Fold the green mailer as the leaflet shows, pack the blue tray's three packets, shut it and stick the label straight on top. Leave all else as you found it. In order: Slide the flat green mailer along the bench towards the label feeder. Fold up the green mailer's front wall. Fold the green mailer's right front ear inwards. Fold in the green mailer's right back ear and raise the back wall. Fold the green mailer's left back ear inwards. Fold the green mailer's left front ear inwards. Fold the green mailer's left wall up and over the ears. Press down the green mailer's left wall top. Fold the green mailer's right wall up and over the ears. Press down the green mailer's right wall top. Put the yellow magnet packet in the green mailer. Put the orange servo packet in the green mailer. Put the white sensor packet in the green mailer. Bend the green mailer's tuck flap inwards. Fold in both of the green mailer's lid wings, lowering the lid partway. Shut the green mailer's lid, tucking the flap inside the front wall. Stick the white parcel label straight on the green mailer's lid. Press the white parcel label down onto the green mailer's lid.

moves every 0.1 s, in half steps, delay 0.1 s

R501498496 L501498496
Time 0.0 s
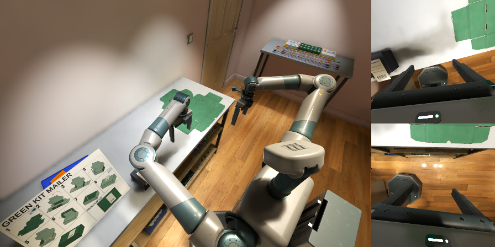C546 R598702456500600500568500573128e680623439 L503705421500600500568500573128e467653345

B500497500
B502490500
B504480499
B506470498
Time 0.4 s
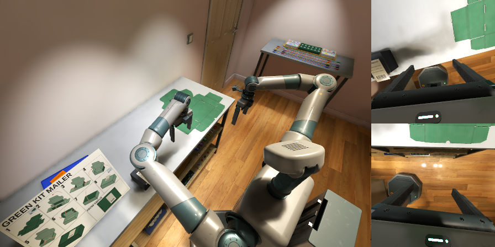C546 R599701458500600500568500573128e683623442 L505704423500600500568500573128e469653349

L503500504 B507460498
R504500503 B508452498
B509445497
B511440497
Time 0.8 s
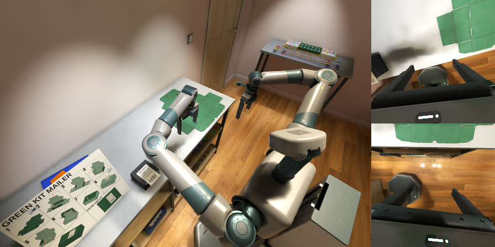C546 R612702475500600500569500573128e694623458 L517705441500600500569500573128e480654366

B512437497
B512435497
B511435496
B511437497
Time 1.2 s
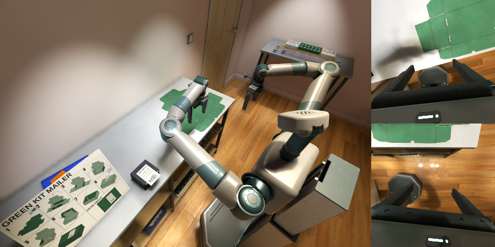C546 R626702496500600499569500572128e706623475 L531705462500600499569500572128e492653384

B510440497
B510444497
B509450497
B508458498
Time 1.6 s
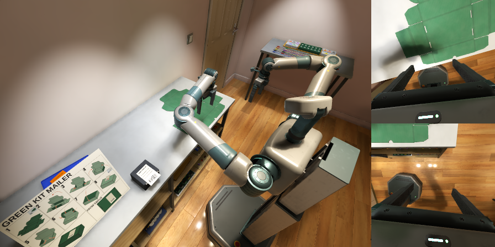C546 R643702519500600499570501571128e725622499 L548705486500600499570500571128e509653411

B506467498
B504477499
B502488499
hold
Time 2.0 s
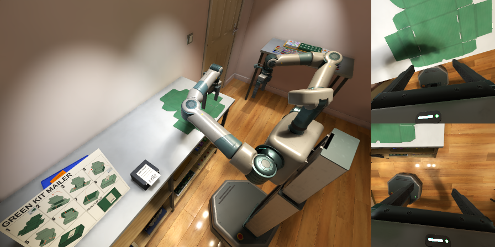C546 R650702527500600499570501571128e731622507 L554705495500600499570501571128e515653419

hold
hold
hold
hold
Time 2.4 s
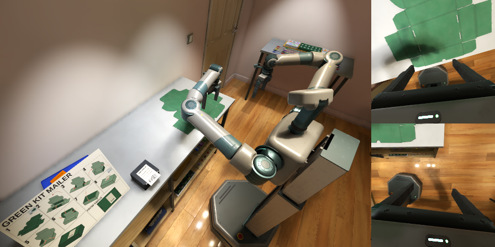C546 R649701527500600500570500571128e732622508 L553705494500600500570500571128e515653420

hold
hold
hold
hold
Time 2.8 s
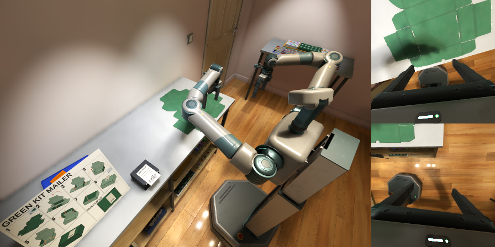C546 R650702527500600500570500571128e732623508 L554705495500600499570500571128e516653421

hold
hold
hold
hold
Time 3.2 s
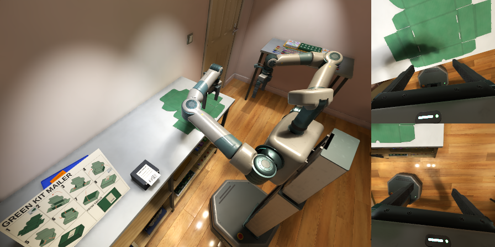C546 R650702527500600500570500571128e732623508 L554705495500600500570500571128e516653421

hold
R502498498500502500500
R506500499500502502500
R510502499500504502500
R512502500501506504500e515510494
R512502502501506504500
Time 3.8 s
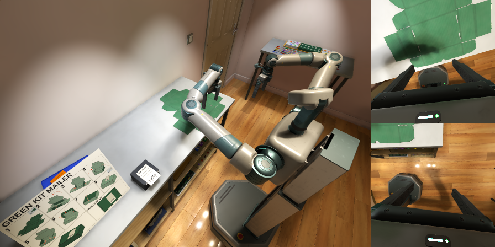C546 R650702527499600499571501570128e733624508 L554705495500600500570500571128e516653421

R514504502501508504500
R514506502499508504500e519518496
R516508502499508506500e519520494
R516510502499510506500e523522493
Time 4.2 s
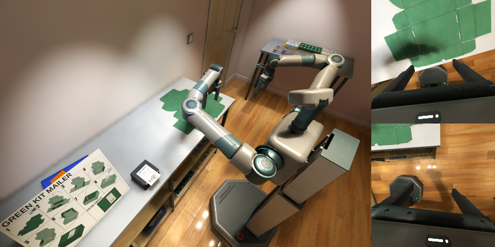C546 R652703528497600500574503567128e736626506 L554705495500600500570500571128e516653421

R516512500499510508500e523528493
R514514500499510508500
R512516500499510508500
R510518497499510508500
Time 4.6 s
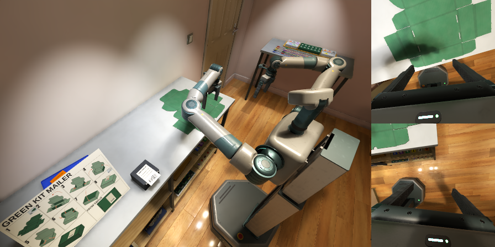C546 R655705529493600499577506563128e741631505 L554705495500600500570500571128e516654421

R508520497497510510500
R507522495497510510500
R503526494497510510500e520550501
R497526494497508510500e518552502
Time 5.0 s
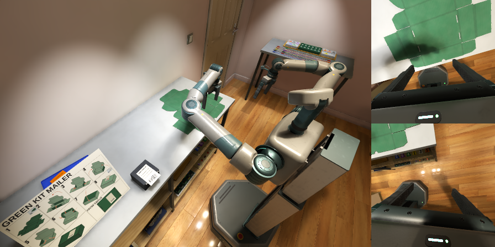C546 R656709529486599498581512558128e747640504 L554705495500600500570500571128e516653421

R491528491496508512500e513560506
R487528490496506512500e511562508
R481530487494506511500e504564513
R476530487494504511500e500566516
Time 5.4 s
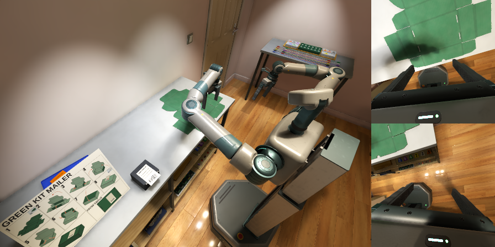C546 R655714528481598497582518554128e749647504 L554705495500600500570500571128e516654421

R468530486494502511500e495568520
R462528485496500512500e493572521
R456526482496500512500e484572526
R450522479497498510500
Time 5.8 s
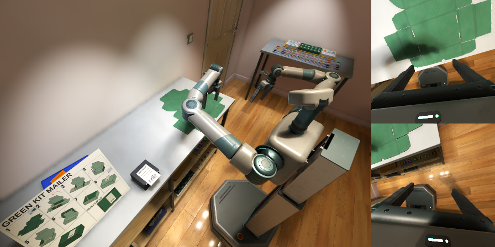C546 R650720526473596494581526552128e749660507 L554705495500600500570500571128e516654421

R444520479497496510500
R440518478497496510500
R438516478499494510500
R437512476499494508500e459542535 Le504502501
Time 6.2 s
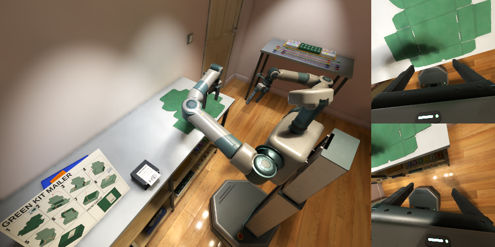C546 R642723523469595491579531553128e745667511 L554705495500600500570500571128e516653421

R435508473501492508500e453536536
R431504473501490506500e448526542
R427502470503488506500e442522543
R431498473505488505500e442512541
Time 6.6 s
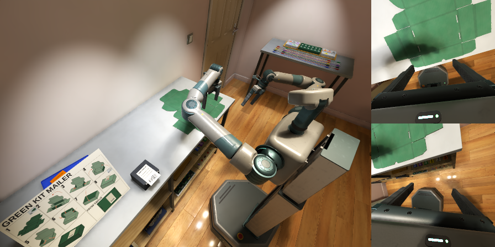C546 R632725520465593490576534556128e739673516 L554705495500600500570500571128e516653421

R435496473506488503500e438506540
R439492474508488503500e437496538
R443492474508488501500e437490536
R445490477510488501500e441488533
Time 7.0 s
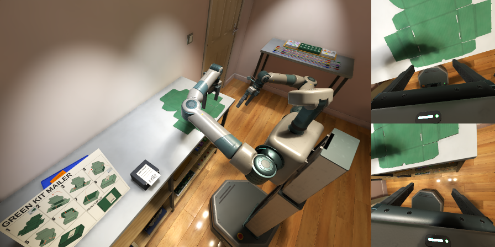C546 R619725515464593490570534563128e726674524 L554705495500600499570500571128e516654421

R447488477510490499500e439480532 Le502500502
R451486477510490499500e442476531
R456484480512490500500e442468527 Le504502503
R460482485512490498500e445466523
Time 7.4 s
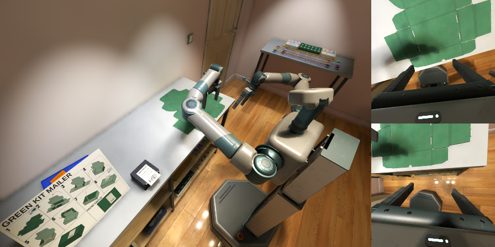C546 R612723512465593493567530568128e719671528 L554705495500600500570500571128e516653421

R463482487514490498500e449458520
R467482488515492496500e451454518
R471484490515492496500e456452514
R477482493515494496500e456452510
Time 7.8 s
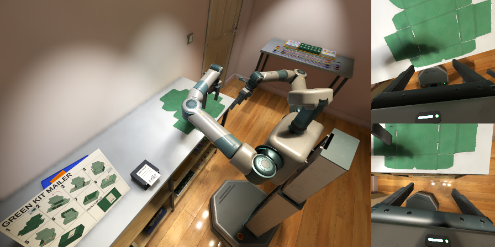C546 R605721510466594498563524574128e710665531 L554705495500600500570500571128e516653421

R478482495515494496500e459452509
R482482498515494496500e463458507
R486484498515494496500e467456504
R488484500515496496500e469456502
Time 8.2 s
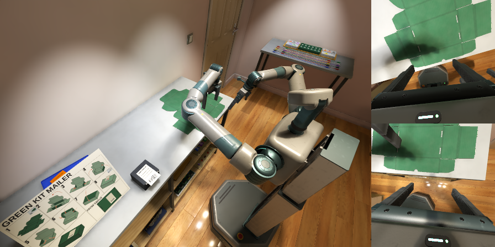C546 R601718510469595506561515578128e702655533 L554705495500600500570500571128e516653421

R490482503514498498500e474456499
R492482503512498498500e478462499
R494484503512498498500e480462497
R496486503510498497500e480462495
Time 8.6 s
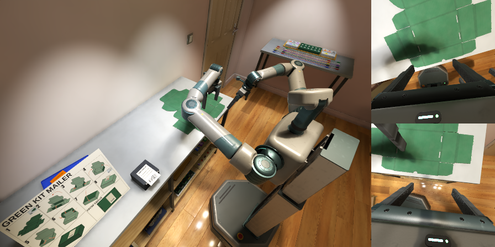C546 R600716510470595512560509580128e699650533 L554705495500600499570500571128e516653421

R496486503510498497500e480466495
R497488504508500497500e482472496
R500490502508500497500e486480498
R500492502e492486499
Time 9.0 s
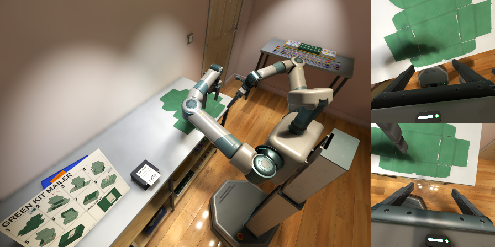C546 R599714512471594517559503581128e697644532 L554705495500600499570500571128e516653421

R500492500504500499500e492488499
R500492500e494488497
Re496494499
hold
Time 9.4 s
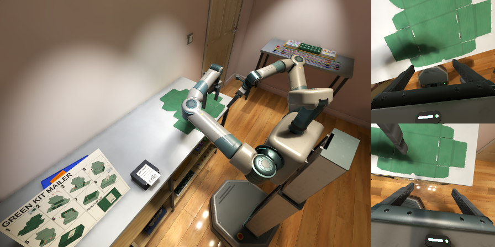C546 R599713512472594520559501581128e695641532 L554705495500600500570500571128e516653421

R500498498502498500500
hold
hold
hold
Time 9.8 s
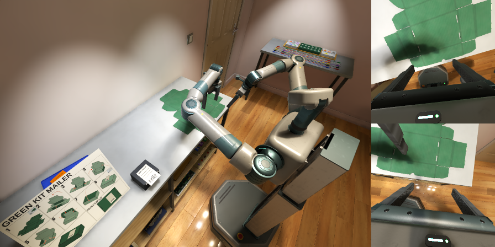C546 R599713512472594520559500581128e696641531 L554705495500600500570500571128e516653421

hold
hold
R499496494
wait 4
L462520499498496502500e495494493
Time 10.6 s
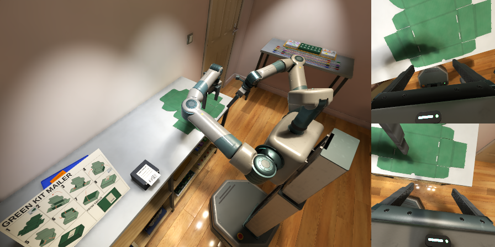C546 R599713512472594520559500581128e695641531 L554705495500600500570500571128e516653421

L423542504496492503495e489502491
L388558506493490505500
L378564506493490505490
L376566506491488507500
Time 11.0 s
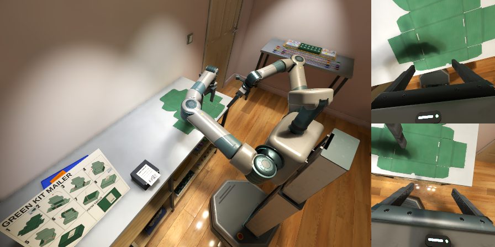C546 R599713512472594520559500581128e695641531 L542711496498600496567504574113e513654418

L378566506491488507488
L380566507491488507500
L382566507493490507489
L395562504495490507500
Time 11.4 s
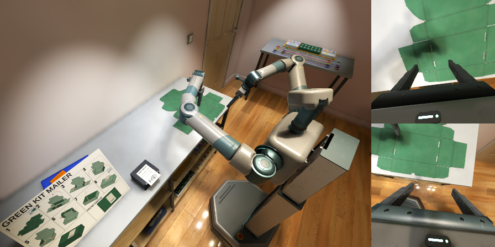C546 R599713512472594520559500581128e695641531 L522723498496599491562510578090e513660419

L413562503495492507490
L441568502
L468578500499498504496
L486574498
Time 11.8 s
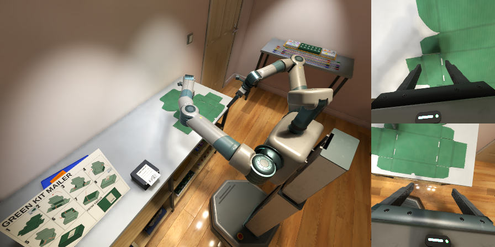C546 R599713512472594520559500581128e695641531 L509732498494599488559514580080e515664421

L496560497
L498534498
L499516494500500500500
L489506474
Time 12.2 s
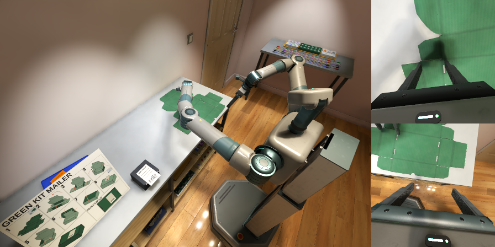C546 R599713512472594520558500581128e695641531 L507742499493599488558514580075e514670421

L478506451
R498498498 L465506429
L458508418
L457506416
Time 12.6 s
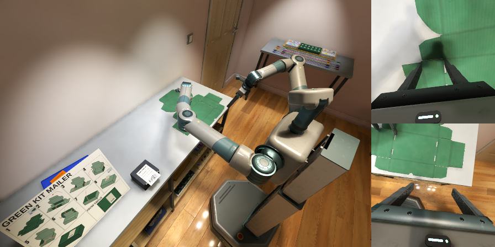C546 R599713512472594520559500581128e695641531 L505742494493599489559513580076e509670416

L459506416
L461506416
R497500492 L460506418
R477512459 L461506416
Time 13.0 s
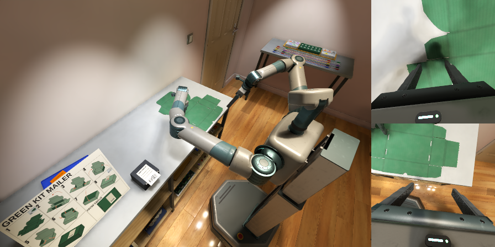C546 R599713512472594520558500581128e695641531 L498742482493599490559512580076e500670403

R454526419502500502491 L461506416
R436538391e360478508 L459506416
R429544378503500504480e336480503 L457506416
R430544376e325486493 L459506416
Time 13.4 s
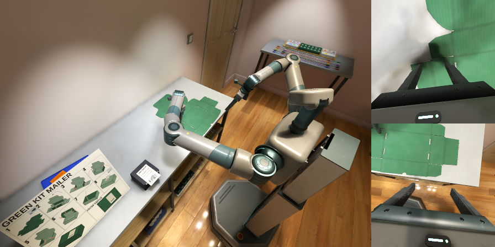C546 R593716502471594521559500581119e683639533 L492743470493599489559512580076e493670391

R430544374503500504478e315498484 L461506416
R430544376501500504500e310506469 L460506418
R430544376501500504479e310514457 L460506418
R430544376501500504500e314522443 L460506418
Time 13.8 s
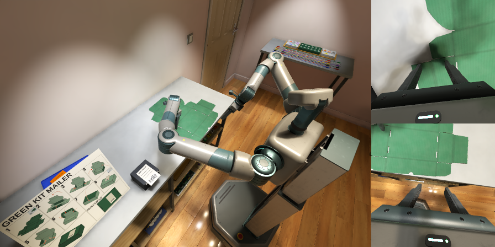C546 R582724482470592523559499581076e653637530 L486743457494599490559512580076e488669379

R430544376501500504460e319530432 L460506418
R430544376503500506460e327536421 L461506416
R433542382503500506474e343540417 L462506420
R453530413e393530438 L472506440
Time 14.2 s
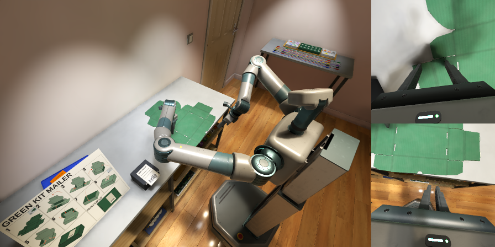C546 R570731462468591524559499580015e622640519 L480743445494599490559512580076e485669367

hold
hold
hold
hold
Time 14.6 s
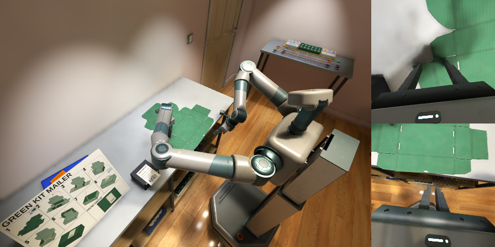C546 R564735451466591525559500581015e608644511 L476743438494599490559512580076e484669361

hold
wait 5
R502500502
hold
hold
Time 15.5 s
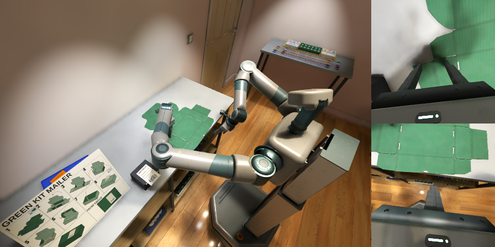C546 R564735452466591525559500581000e608644511 L476743438494599489559512580076e484669361

hold
L504484497498498502500
L510466501498496502500
L530460518498494502500
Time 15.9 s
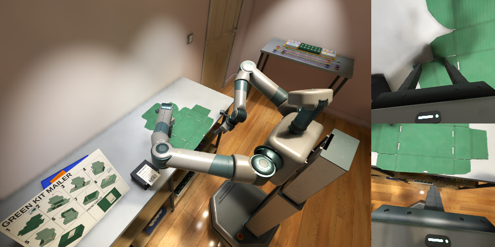C546 R564735452466591525559500581000e609644511 L476742438494599489558513580076e484669361

L555468540498494502500
L585484560498492502500
L603494574498492500500
L612498581500490500500e526498596
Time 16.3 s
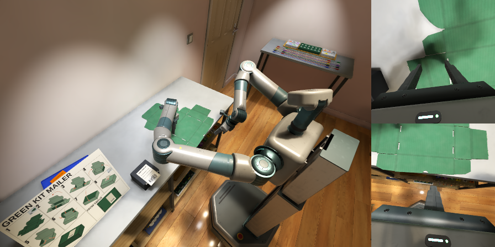C546 R564735452466591525559500581000e609644511 L485738445494599488555514582076e485667366

L611500579500492500500
L589506562500492500500
L563514543
L533526523
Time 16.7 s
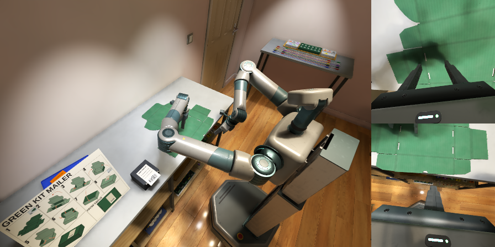C546 R564735452466591525559500581000e608644511 L501738457494599487551514585076e489666381

R506496503 L517534510
R524486529500496500500 L506528503
R543478556500494500500 L504516499
R548480567500492500500 L515508490
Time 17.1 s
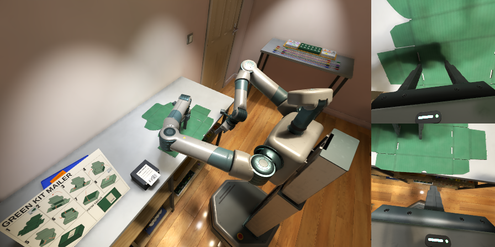C546 R566734454466591525558500581000e610643512 L504743459495599487550514585075e491669385

R537496557500492500500 L529508482
R517522537500492500500 L538508471
R497548520500492500500 L541508467
R483570510500492500500e496560512 L528514473503502494500
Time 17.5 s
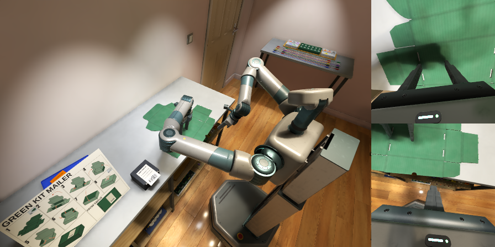C546 R571735463464591523555500584000e623643521 L508743457494599489550513586076e490669383

R473582505500492500500e483566504 L516522484509502491528
R475572503e482560500 L505528491514502486500
R479554503 L503530494514500486500
R487530504 L502530498508500489500
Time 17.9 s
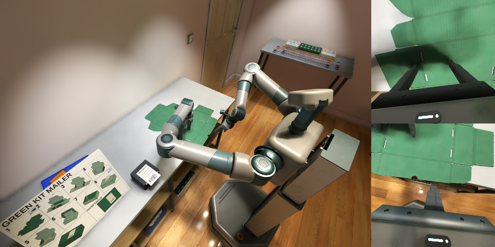C546 R567747464464591521551500586000e622653522 L510744455499600497550503586103e488671377

hold
hold
hold
hold
hold
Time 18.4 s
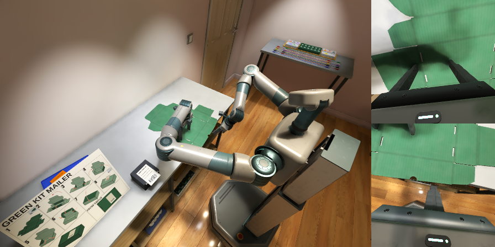C546 R566750464464591521551500586000e621656522 L510744455502600499550500586103e487673374

hold
R493498519500498500500
R485492536
R481468540500498500500
R478440531500498500500
R471422524
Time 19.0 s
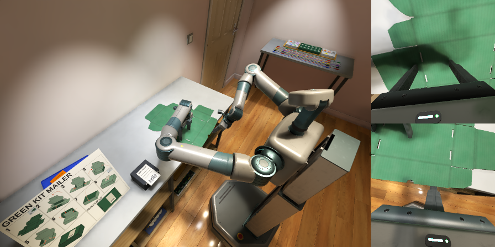C546 R564748468464591521550500586000e624655524 L510744455502600499550500587103e487673374

R456418527
R441426533497498504500e523446497 L503524494
R431440537493498507500e528464504
R424462544489498509500
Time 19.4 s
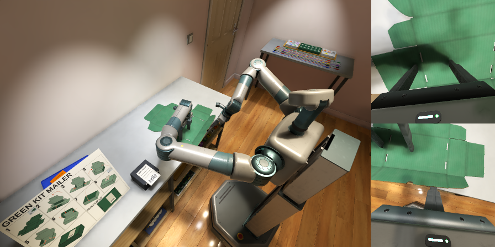C546 R559737472464591520549500587000e628645524 L510744455501600499549500587103e487673374

R421484546487498508500
R421508546487496510500
R426526543489496511500
R448528529491498509500
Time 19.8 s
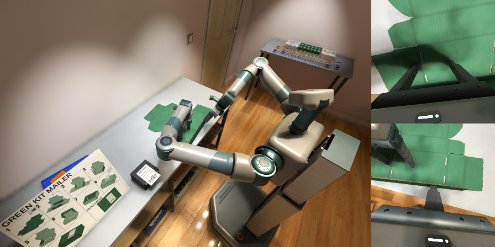C546 R547732479460591513548508587000e632645526 L510744455502600499549500587103e487673374

R474514515497500504500
R515490492504502499500
R550472472513504496500
R571474463515504494500e496456487
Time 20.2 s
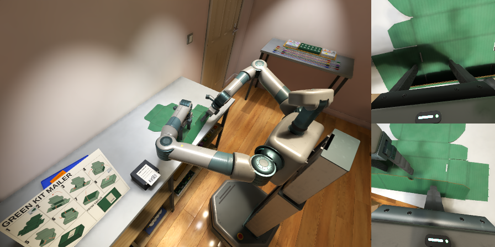C546 R542735482458590510547512587000e633647527 L510744455502600499549500587103e487673374

R579488466515504492500
R581508482513502492500
R580522502509502493500
R571524529496498499500
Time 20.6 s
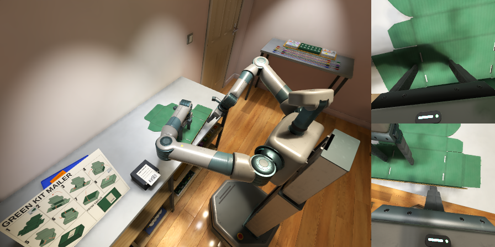C546 R554733477461590518549504587000e632643525 L510744455502600499549500587103e487673374

R559522556481496508500
R552518581468492514500e686550559
R548516597461492517500
R532510591466492516500
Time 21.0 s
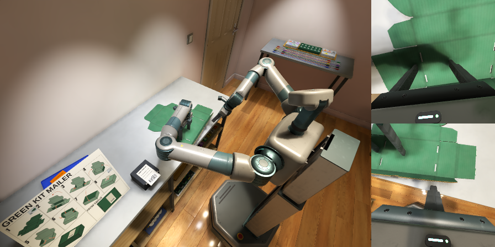C546 R565737487458590508547514587000e659650535 L510744455502600499549500587103e487673374

R513508572472494512500
R477506549
R447502535490498501500
R421492520487496492500
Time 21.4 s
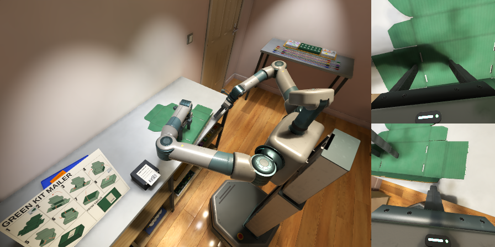C546 R567738498452588493542529586000e673654536 L510744455501600499549500587103e487673373

R407482504480494485500
R399478485474492482500
R397478466474492482500e381504482
R412488450478494483500e382504477
